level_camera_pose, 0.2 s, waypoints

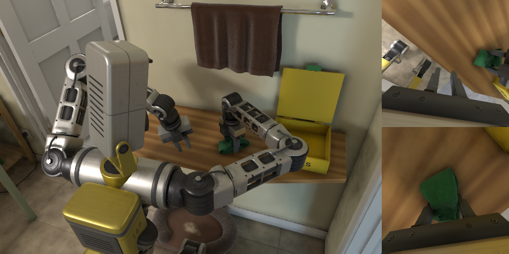R 102 804 859, 0 100 0, 47 0 -88, 51. L -81 726 782, 23 97 11, 96 -25 16, 25. Base. Camera 816, -5 63 78, 100 8 0
R526701465500600500547500412051 L480681446523597511596475516025 B500500500

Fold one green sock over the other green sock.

R526698465500600500548500412041
